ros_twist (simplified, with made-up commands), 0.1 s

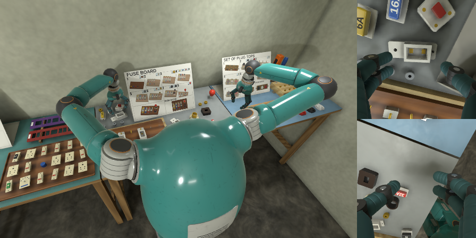R 304 -446 172, 1 0 -100, -93 -38 -1, 47, tips 0 -33 145, 12 32 147, -12 32 147. L 559 211 78, 1 0 -100, 25 -97 0, 70, tips 0 44 146, 12 -42 147, -12 -42 147. Base. Camera -309 201 856, 63 -28 -72, -35 -93 6

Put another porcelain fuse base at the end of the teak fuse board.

right_twist: {linear: {x: 0.000, y: 0.000, z: 0.000}, angular: {x: 0.00, y: 0.00, z: 0.00}}
right_gripper: {position: 0.048}
right_thumb: {thumb_x: 0.000, thumb_y: 0.000, thumb_z: 0.000}
right_index: {index_x: 0.000, index_y: 0.000, index_z: 0.000}
right_middle: {middle_x: 0.000, middle_y: 0.000, middle_z: 0.000}
left_twist: {linear: {x: 0.004, y: -0.005, z: -0.071}, angular: {x: 0.00, y: 0.04, z: 0.00}}
left_gripper: {position: 0.070}
left_thumb: {thumb_x: 0.000, thumb_y: 0.000, thumb_z: 0.000}
left_index: {index_x: 0.000, index_y: 0.000, index_z: 0.000}
left_middle: {middle_x: 0.000, middle_y: 0.000, middle_z: 0.000}
cmd_vel: {linear: {x: 0.000, y: 0.000}, angular: {z: 0.00}}
